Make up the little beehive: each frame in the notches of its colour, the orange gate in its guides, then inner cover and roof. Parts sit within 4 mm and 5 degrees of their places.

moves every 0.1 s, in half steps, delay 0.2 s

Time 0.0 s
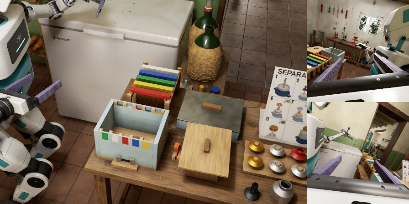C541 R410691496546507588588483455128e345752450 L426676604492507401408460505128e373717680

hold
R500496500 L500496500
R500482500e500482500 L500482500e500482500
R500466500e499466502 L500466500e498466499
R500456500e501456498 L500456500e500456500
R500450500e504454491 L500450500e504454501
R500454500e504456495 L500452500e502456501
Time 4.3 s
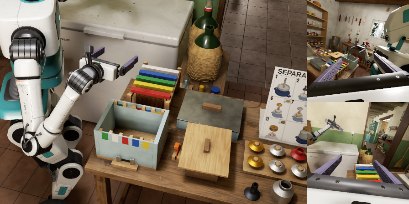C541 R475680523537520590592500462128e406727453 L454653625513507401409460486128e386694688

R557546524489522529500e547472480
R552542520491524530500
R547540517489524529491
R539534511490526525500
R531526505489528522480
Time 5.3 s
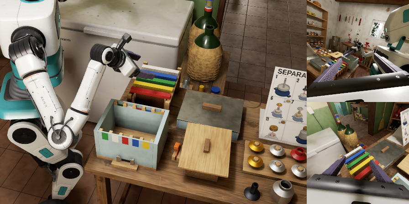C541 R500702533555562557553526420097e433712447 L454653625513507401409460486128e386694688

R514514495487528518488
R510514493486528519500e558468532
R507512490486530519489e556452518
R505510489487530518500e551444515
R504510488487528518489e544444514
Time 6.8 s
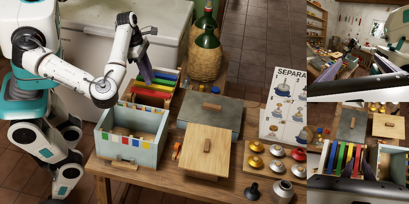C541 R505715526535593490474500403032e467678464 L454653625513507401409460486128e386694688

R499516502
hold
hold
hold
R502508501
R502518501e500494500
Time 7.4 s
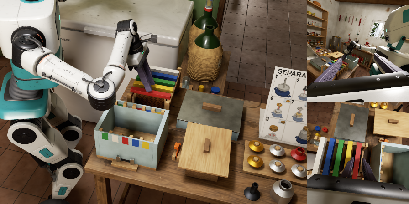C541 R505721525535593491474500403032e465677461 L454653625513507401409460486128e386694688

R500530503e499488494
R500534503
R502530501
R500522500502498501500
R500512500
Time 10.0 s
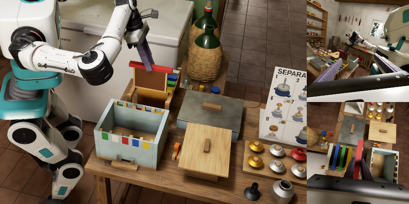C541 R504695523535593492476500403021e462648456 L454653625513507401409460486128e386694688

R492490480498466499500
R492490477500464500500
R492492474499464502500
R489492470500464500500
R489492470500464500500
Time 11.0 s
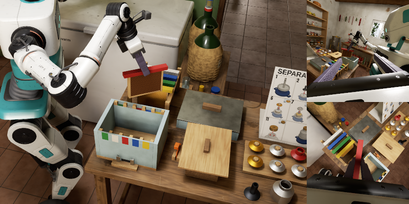C541 R499689508533593514539500408021e444654436 L454653625513507401409460486128e386694688

R487494466498464499500
R487492466498464499500
R485492467500464500500
R486496468499464502500
R488498469499464502500
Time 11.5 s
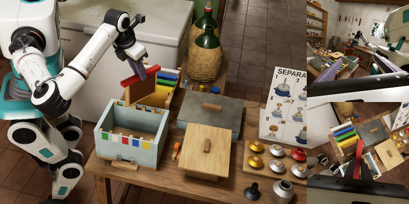C541 R495687498526593524569500427021e435657430 L454653625513507401409460486128e386694688

R488498472500466500500
R489498475500466500500
R489498477500464500500
R490502480500466500500
R491504479498474499500
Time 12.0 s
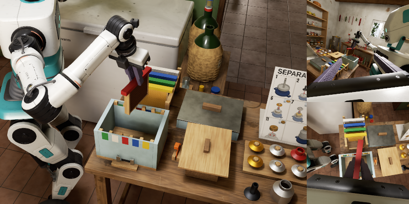C541 R492686490517593531587500451021e429659427 L454653625513507401409460486128e386694688

R492508477498482499500
R492522474
R492536477
R495536486
R498528496
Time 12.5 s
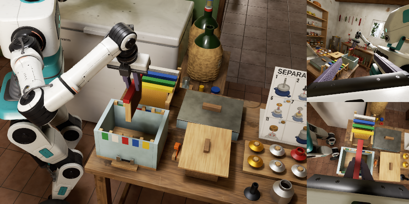C541 R489688484509594534597500475021e426661425 L454653625513507401409460486128e386694688

R500516500
hold
hold
hold
R500508500502498501500
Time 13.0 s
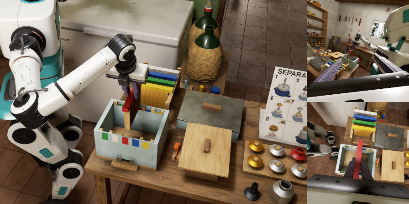C541 R488695482509594534597500474021e422662424 L454653625513507401409460486128e386694688

R500524500
R501548498
R501568498
R500582500
R500586500
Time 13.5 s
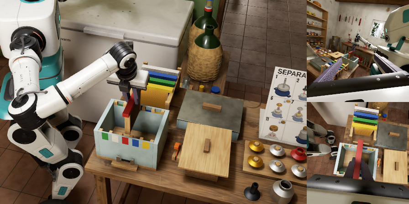C541 R489701481508593535597500475021e421663423 L454653625513507401409460486128e386694688

R500572500
R498552499
R498536499
R500526500
R500522500
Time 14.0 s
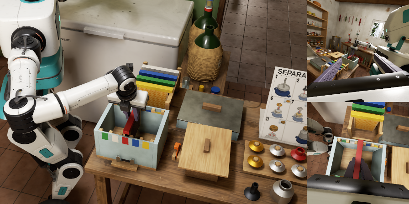C541 R489722481509593535597500475021e417664422 L454653625513507401409460486128e386694688

R500518500500500500510
R500510500500500500505
hold
hold
hold
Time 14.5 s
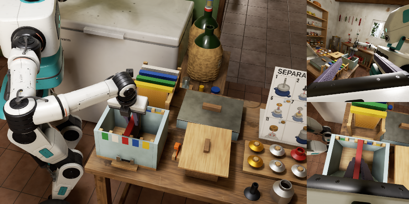C541 R489727481509593535597500475027e417664422 L454653625513507401409460486128e386694688

hold
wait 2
R500490500
R499476502
R503460507
R503452512
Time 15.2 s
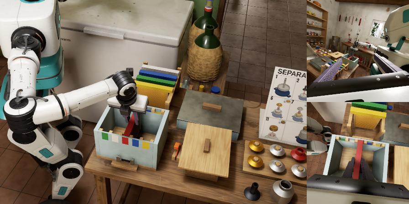C541 R489725481509593535597500475026e417664422 L454653625513507401409460486128e386694688

R506458522500504500500
R509472529500508500500
R512482528501518498500
R511490525503528500500
R512492528501532498500
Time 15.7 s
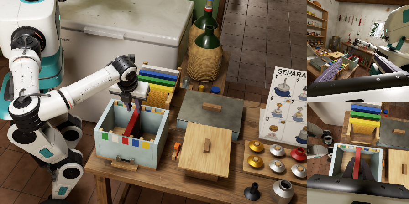C541 R490715487511593534596500470026e420664423 L454653625513507401409460486128e386694688

R512492531501534498500
R514492535501536498500
R516494536501536498500e524496508
R516496539501534498500e529492511 Le500498500
R515496541501534498503
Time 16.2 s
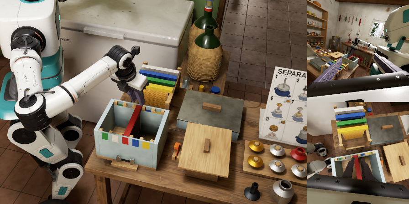C541 R493713494521593531583500444026e424664424 L454653625513507401409460486128e386694688

R517496542501536498500
R516496543501536498500
R516496543501536498500
R514496542501536498500
R515496541502536497500
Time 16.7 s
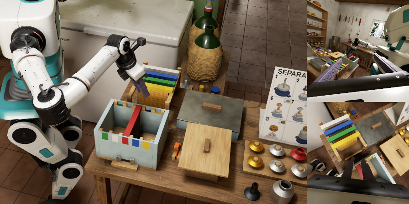C541 R498712507532592521557499418029e435663429 L454653625513507401409460486128e386694688

R515496541502536497500
R515496541501536498500
R515496541501534498500
R514498539501534498500e550486551
R513498537501536498500
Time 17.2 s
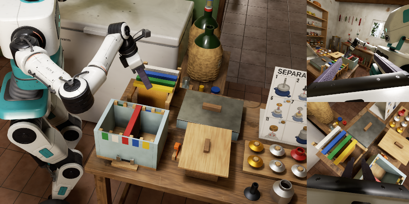C541 R502711517539591511529499404029e450662440 L454653625513507401409460486128e386694688

R511500535501536498500
R509502531501534498503
R508502526501534498500
R510504524501532498500
R507506525501526498500
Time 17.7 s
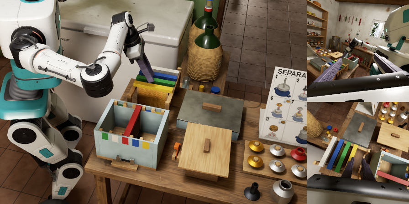C541 R505711527541591498496499400029e463659456 L454653625513507401409460486128e386694688

R507512525501518498500
R508526523
R506540522
R502540514
R501528506
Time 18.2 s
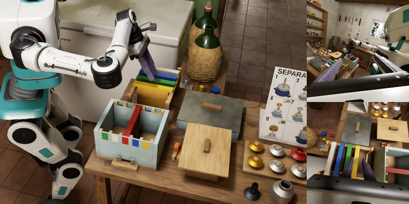C541 R508715535541591490475500403032e469660467 L454653625513507401409460486128e386694688

R500514500
hold
hold
hold
R500508500
R500518500
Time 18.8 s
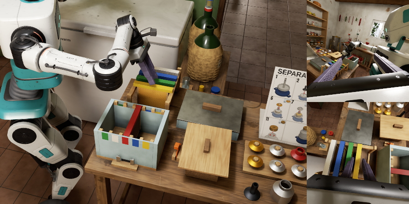C541 R508721536541590490475500403032e470663468 L454653625513507401409460486128e386694688

R500530500499502502500
R500538500
R499534502
R498522499
R500510500
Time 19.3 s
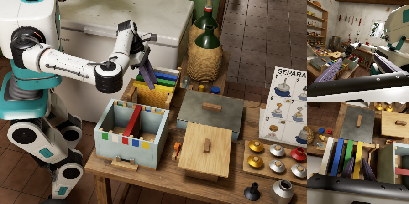C541 R508728536541591489474500403032e470666469 L454653625513507401409460486128e386694688

hold
hold
R500500500500500500468
hold
hold
hold
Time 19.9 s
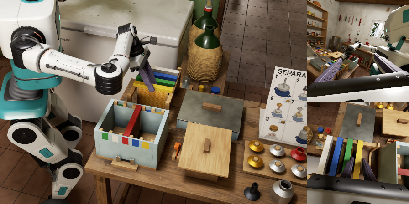C541 R508730536541591489474500403032e470668469 L454653625513507401409460486128e386694688

hold
hold
R500488500
R500474500e501478498
R500450500e500470497
R500428500e500466503
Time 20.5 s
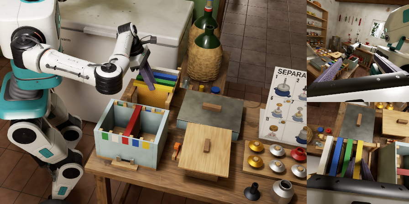C541 R508728536540591489475500403021e470667469 L454653625513507401409460486128e386694688

R500410500
R500402500
R500406497e495446504
R500416493e490440497
R501436481500498500500e485456484
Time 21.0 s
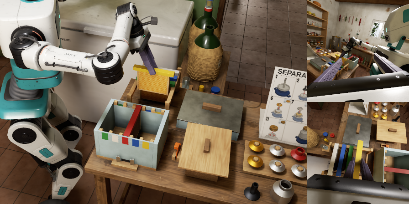C541 R508709536540591489475500403021e470657469 L454653625513507401409460486128e385694688

R501458468500496500500e482478470
R501476468500486500500
R502484474500476500500
R502488474498470499500
R501490471498466499500
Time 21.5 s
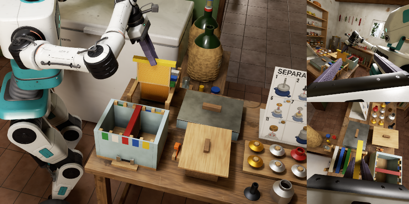C541 R508693529541591493482500402021e466648464 L454653625513507401409460486128e386694688

R502490467500464500500
R501490461500464500500
R500490458500466500500
R500492456500466500500
R500492456500464500500
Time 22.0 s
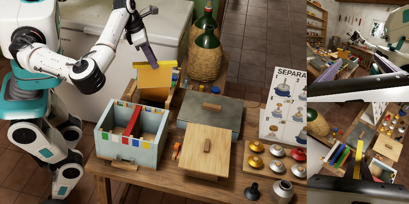C541 R508690520542591507516500401021e458651450 L454653625513507401409460486128e386694688

R498492454500464500500
R498492454498466499500
R500492453498466499500
R500490453500464500500
R500492453500464500500
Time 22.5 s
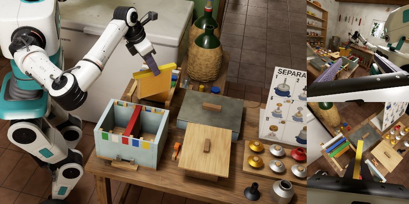C541 R508689507537591520548500412021e446656437 L454653625513507401409460486128e386694688

R498492454498464499500
R498492454498464499500
R497494453498464499500
R497494456500466500500
R496494460499466502500
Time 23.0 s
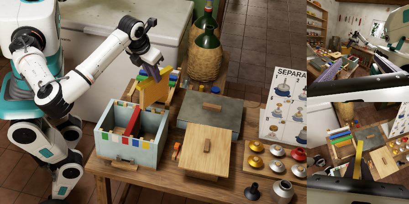C541 R508687496529591531573500431021e437658431 L454653625513507401409460486128e386694688

R497498463497464500500
R497500466498464499500
R498502469500468500500
R497504473500474500500
R499508474498482499500
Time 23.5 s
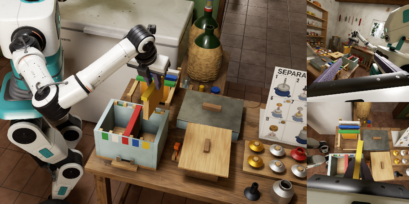C541 R507686484516591539593500462021e436659430 L454653625513507401409460486128e386694688

R500522473498492499500
R499538474500498500500
R499538484
R501526496
R500512500
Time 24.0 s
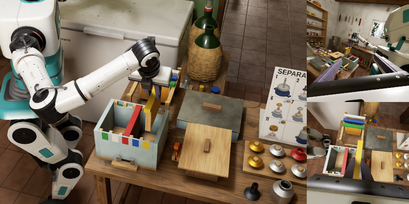C541 R507691477512591540596500473021e434661429 L454653625513507401409460486128e386694688

R499502502
hold
hold
R500510500
R500524500500498500500
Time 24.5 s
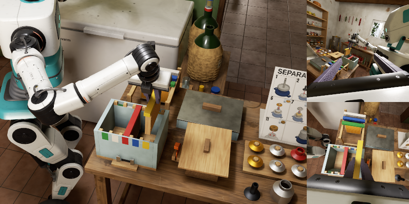C541 R507695477512591540596500473021e433662428 L454653625513507401409460486128e386694688

R500546500502498501500
R500566500
R499582502
R499586502
R500570500
